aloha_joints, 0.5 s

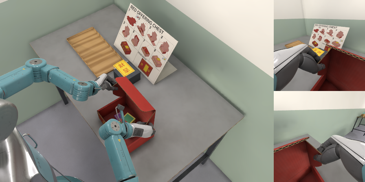R joints 72 31 -73 110 17 -98 138, 589 -132 200, 55 34 -76, 52 -85 0, 0, tips 18 39 124, 23 53 126, 4 50 124. L joints 71 30 -72 110 16 -99 138, 589 127 200, 56 -33 -76, -51 -86 0, 0, tips 17 -39 124, 20 -54 126, 5 -50 124. Torso joints 294. Base. Camera 268 -492 1173, 33 46 -83, 80 -60 -1
[1.245, 0.519, -1.265, 1.919, 0.282, -1.731, 2.408, 0.00, 0.017, -0.039, 0.124, 0.020, -0.054, 0.126, 0.005, -0.050, 0.124, 1.252, 0.540, -1.271, 1.928, 0.297, -1.712, 2.406, 0.00, 0.018, 0.039, 0.124, 0.023, 0.053, 0.126, 0.004, 0.050, 0.124, 0.294, 0.000, 0.000, 0.000]

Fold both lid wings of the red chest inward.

[1.135, 0.461, -1.352, 2.000, 0.055, -1.862, 2.648, 0.00, 0.017, -0.057, 0.117, 0.020, -0.037, 0.119, 0.004, -0.050, 0.124, 1.157, 0.484, -1.378, 2.008, 0.071, -1.846, 2.671, 0.00, 0.018, 0.059, 0.116, 0.020, 0.035, 0.119, 0.004, 0.048, 0.123, 0.293, 0.000, 0.000, 0.000]
